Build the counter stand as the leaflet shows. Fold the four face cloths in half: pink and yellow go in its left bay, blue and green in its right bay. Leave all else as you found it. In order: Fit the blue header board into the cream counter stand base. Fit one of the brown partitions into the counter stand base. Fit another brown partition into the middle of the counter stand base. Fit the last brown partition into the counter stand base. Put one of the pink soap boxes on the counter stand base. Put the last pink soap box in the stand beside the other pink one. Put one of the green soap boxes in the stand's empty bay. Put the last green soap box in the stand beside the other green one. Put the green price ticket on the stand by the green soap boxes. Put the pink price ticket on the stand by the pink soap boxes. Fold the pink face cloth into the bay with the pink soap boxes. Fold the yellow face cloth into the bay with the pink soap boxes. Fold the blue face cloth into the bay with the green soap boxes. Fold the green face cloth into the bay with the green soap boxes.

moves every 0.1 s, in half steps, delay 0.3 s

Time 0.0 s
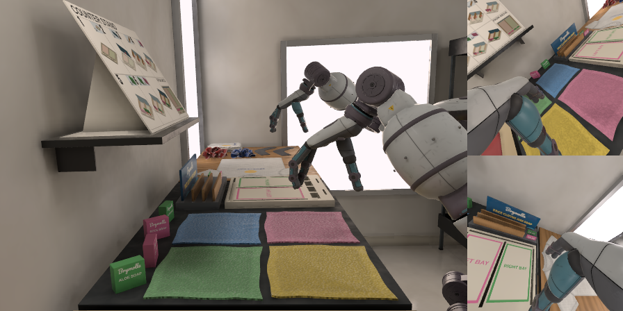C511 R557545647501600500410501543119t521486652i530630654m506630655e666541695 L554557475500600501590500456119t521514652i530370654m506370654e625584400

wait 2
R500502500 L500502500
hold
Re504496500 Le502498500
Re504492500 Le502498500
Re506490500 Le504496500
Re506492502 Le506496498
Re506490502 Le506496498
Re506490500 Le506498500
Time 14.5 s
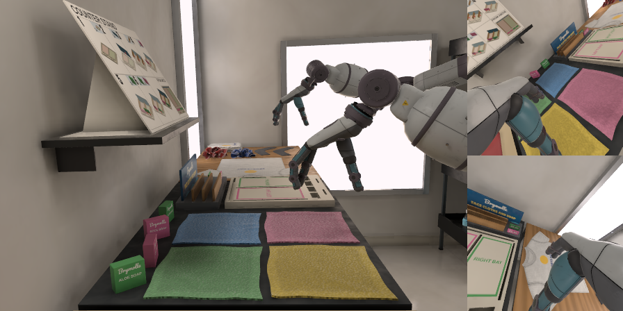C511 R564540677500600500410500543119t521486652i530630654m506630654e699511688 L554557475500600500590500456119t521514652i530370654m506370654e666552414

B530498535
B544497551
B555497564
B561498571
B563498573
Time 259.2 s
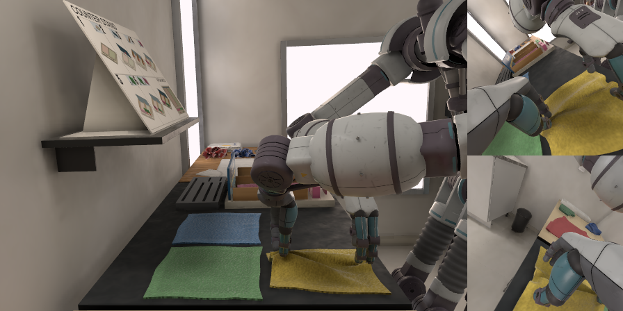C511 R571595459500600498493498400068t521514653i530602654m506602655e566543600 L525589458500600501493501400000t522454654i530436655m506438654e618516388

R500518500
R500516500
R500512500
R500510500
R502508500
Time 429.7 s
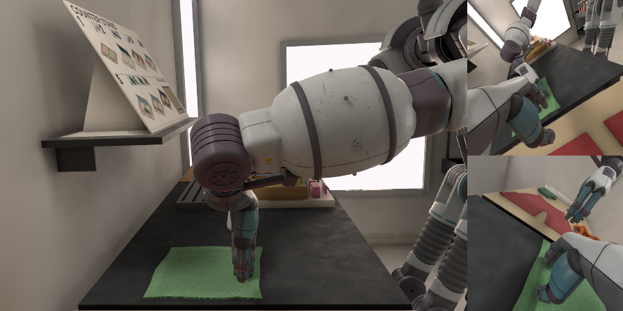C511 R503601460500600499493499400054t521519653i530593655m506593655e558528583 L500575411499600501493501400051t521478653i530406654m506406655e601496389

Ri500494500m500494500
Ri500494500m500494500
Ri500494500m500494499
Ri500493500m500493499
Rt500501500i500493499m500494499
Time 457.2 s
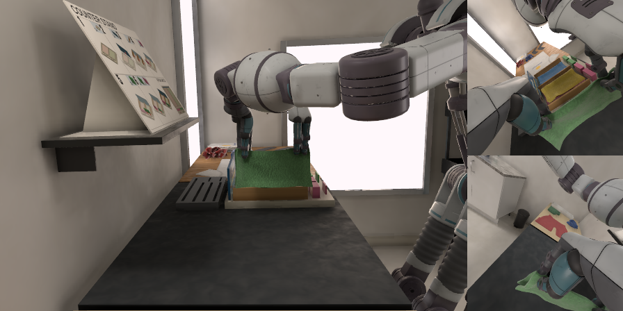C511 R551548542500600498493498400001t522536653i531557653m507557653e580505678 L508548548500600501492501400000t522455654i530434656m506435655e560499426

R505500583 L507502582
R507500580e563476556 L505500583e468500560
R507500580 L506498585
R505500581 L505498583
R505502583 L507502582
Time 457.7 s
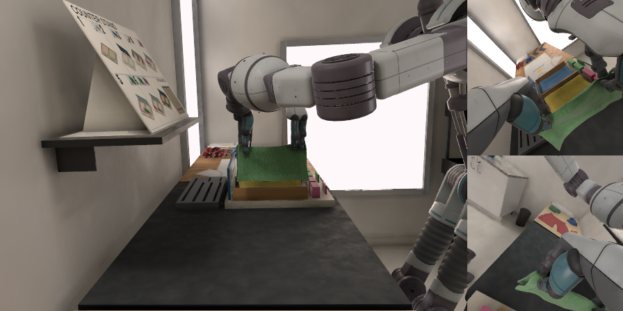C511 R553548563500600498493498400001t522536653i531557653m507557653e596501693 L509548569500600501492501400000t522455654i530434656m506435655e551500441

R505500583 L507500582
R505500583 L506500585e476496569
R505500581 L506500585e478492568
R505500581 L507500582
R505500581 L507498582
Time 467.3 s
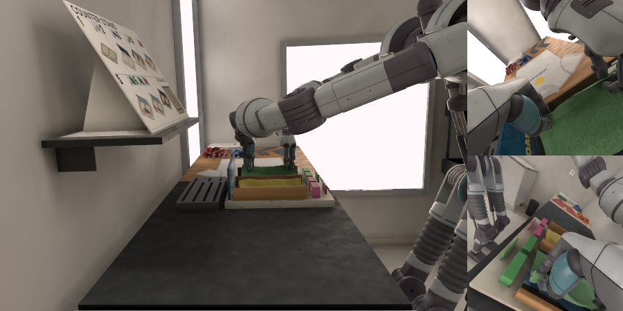C511 R558584649500600498493498400019t521536653i530575655m506576655e650487717 L515585655500600501492501400015t522460653i530425655m506424654e548516524

R501498504 L500498500
Ri500499500m500501500 L500498500i500501500
R500498502 Lt500499500i500501500
hold
hold
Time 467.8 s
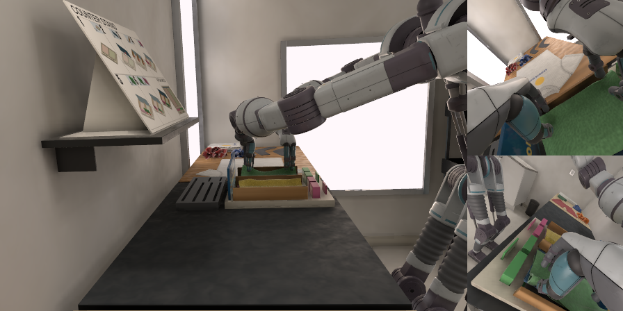C511 R558584650500600499493499400030t521533653i530584655m506583654e651486717 L515584655500600501492501400029t522467653i530417655m506418654e548516524

hold
R500496500 L500496500
R500492500 L500490500
R500484500 L500484500
R500482500 L500480500
R500478500 L500480500
R500478500 L500478500
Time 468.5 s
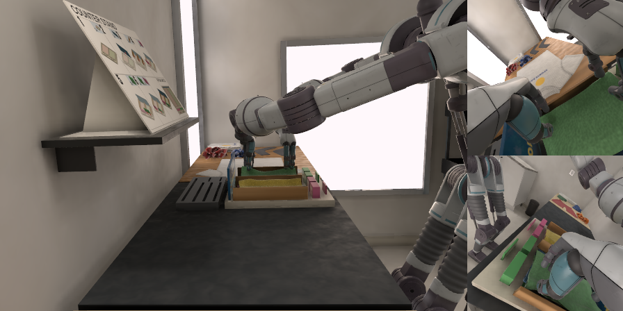C511 R559582650500600499493499400030t521533653i530583655m506583654e651486717 L515582655500600501492501400027t522466653i530418655m506418654e548515523

R500478500 L500480500e493482495
R500478500 L500476500e493480495
R500472502 L500472500
R500468502 L502468500
R502464500 L502464498
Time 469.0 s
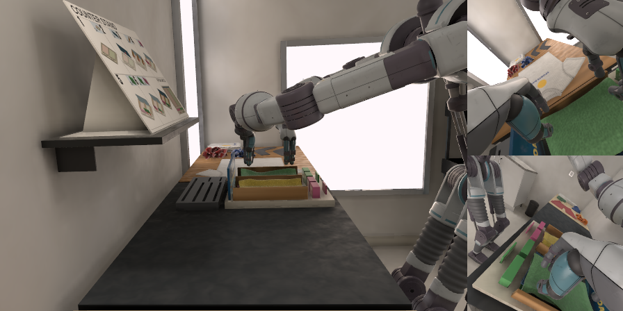C511 R559577650500600499493499400030t521533653i530583655m506583654e653484718 L515577655500600501492501400027t522466653i530418655m506418654e546512523

R502460500 L502460498
R502456500 L502456498
R502456500 L504456499
R500460500 L504460499
R500466500 L504466499e493476495
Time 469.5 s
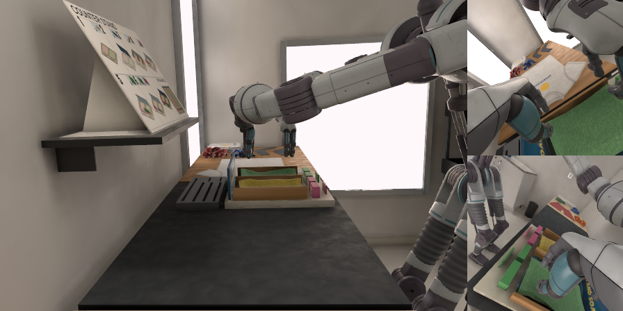C511 R559567650500600499493499400030t521533653i530583655m506583654e655481718 L515567654500600501492501400027t522466653i530418655m506418654e544508521

R500476500 L502476500e493474495
R500484500 L500484500e493474497
L500494500
hold
hold
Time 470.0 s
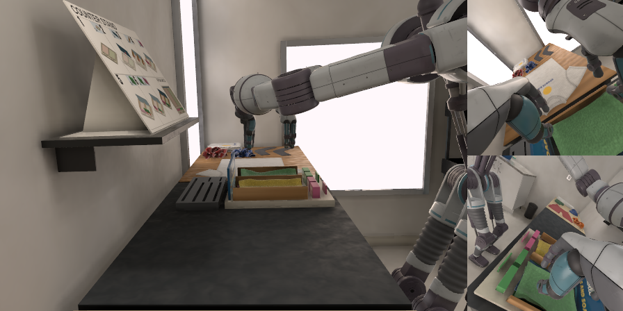C511 R559559650500600499493499400030t521533653i530583655m506583654e657479718 L516560654500600501492501400027t522466653i530418655m506418654e543502520

hold
R502494500t500497500i500504500m500503500 L502494489t500504500i500496500m500496500
R506486501t500493500i500507500m500507500 L506486478t500508500i500493500m500493500
R511478502t500490500i500510500m500510500 L509474463t500510500i500490500m500490500
R515472501t500489500i500510500m500511500 L510468453t500511500i500490500m500490500
R517470503t500489500i500511500m500511500 L511466446t500511500i500489500m500490500e485480440
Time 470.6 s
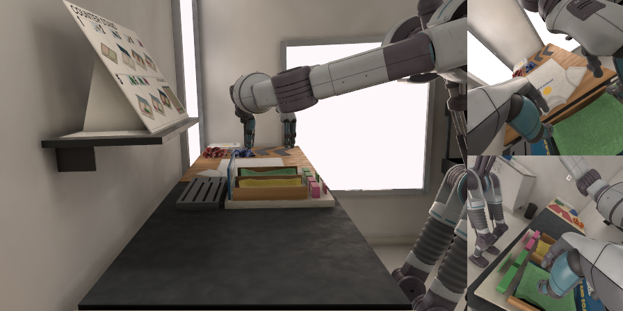C511 R559559650500600498493499400034t521531653i530585655m506585654e657478718 L516559653500600501492501400032t522468653i530416655m506415654e542501518

R517472503t500489500i500511500m500510500 L513468444t500511500i500489500m500490500
R517476503t500489500i500511500m500510500 L516470439t500511500i500489500m500489500
R517478504t500489500i500510500m500511500 L516474431t500511500i500490500m500489500
R519480504t500489500i500510500m500511500 L516480423t500511500i500490500m500489500
R519484502t500489500i500510500m500511500 L517486417t500511500i500490500m500489500e498492416
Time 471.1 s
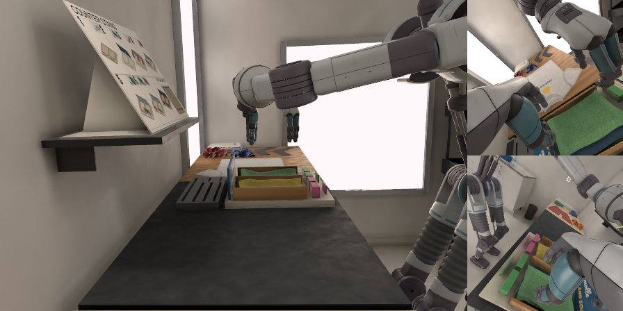C511 R563552651500600499493499400068t521514653i530603655m506602654e662475718 L519551641499600501492501400066t521485653i530398655m506399655e539497503

R518488500t500489500i500511500m500510500 L516492415t500511500i500489500m500489500e502492414
R519490502t500489500i500511500m500510500 L518494414t500511500i500490500m500490500e506494413
R517492503t500490499m500511500 L518496414t500511499i500490499m500490500e510500414
R517492504t501493498i500506499m500509500 L518494414t500509499i500492499m500491500e512498414
R517492503i500504499 L518494412i500495499e515496415
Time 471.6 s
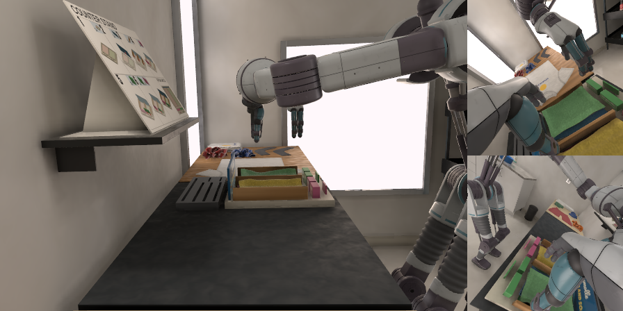C511 R568547651500600499493499400108t521494653i530623655m505621655e667471718 L524546618499600502492502400106t521505653i530379655m505379655e539495481

R519492502i500503499 L518494412
R518492500 L518492412
R517492503t500499500 L518494414
R517492503 L518494414e527494418
R517492503 L518494414e531490418
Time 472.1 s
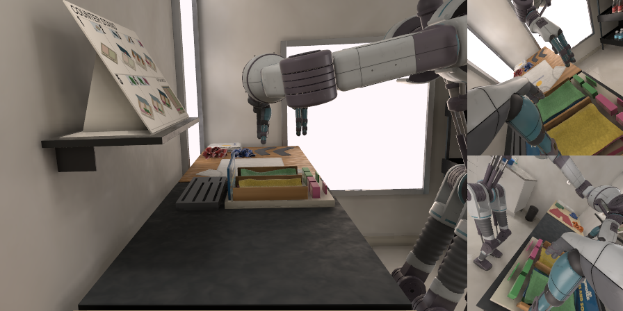C511 R572545652500600499493499400119t522487652i530629654m505630655e672468718 L528545599499600502492502400119t521514652i530371654m505370655e543495459

R519492502 L518494412e534490419
R519494502 L518494412e538494420
R519492502 L518494414e540494422
R517490503 L516492415e545490423
R517492503 L516494415e547490422
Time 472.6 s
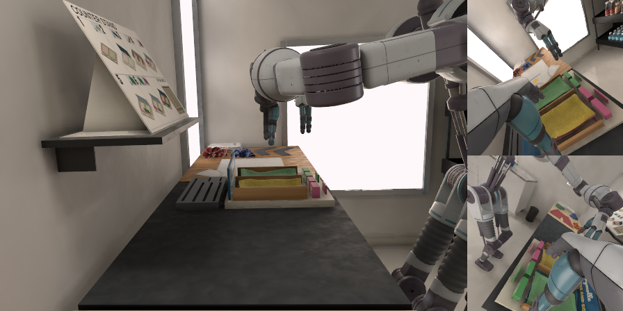C511 R577543653500600499493499400119t522486652i530628654m505630655e677465718 L534543575500600502492502400119t521514652i530371654m505370655e551494438

R517494503 L516492415
R517494503 L516494421
R513492503 L514494432
R509496502 L510498453
R506498501 L506500472
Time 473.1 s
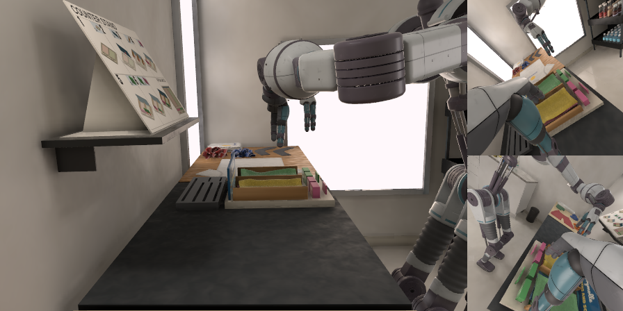C511 R581542653500600498493498400119t522486652i530628654m505630655e681462717 L538541555499600502492502400119t521514652i530371654m505370655e563492419

L501500487
hold
hold
hold
hold
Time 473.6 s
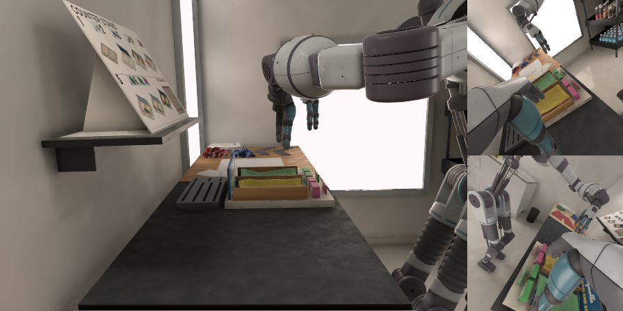C511 R583541654500600499493499400119t522486652i530628654m505630655e683461716 L540541546500600501492501400119t521514652i530371654m505370655e569491413

hold
hold
hold
hold
hold
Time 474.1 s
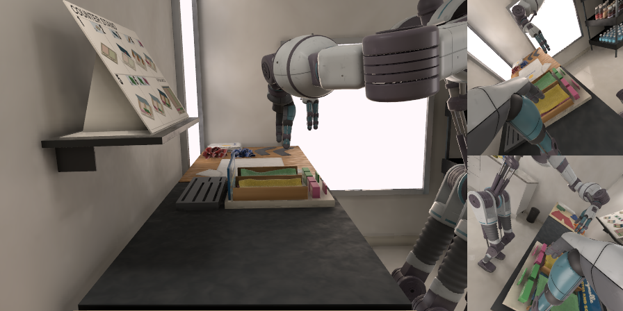C511 R583541653500600499493499400119t522486652i530628654m505630655e683461716 L540540546500600501492501400119t521514652i530371654m505370655e568491413

hold
hold
hold
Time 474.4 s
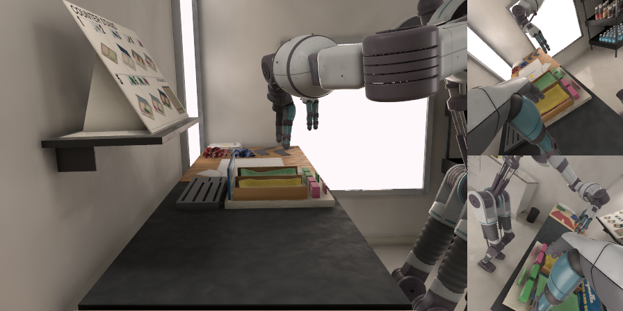C511 R583541653500600499493499400119t522486652i530628654m505630655e683461716 L540540546500600501492501400119t521514652i530371654m505370655e568491413

hold
hold
hold
hold
hold
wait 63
done
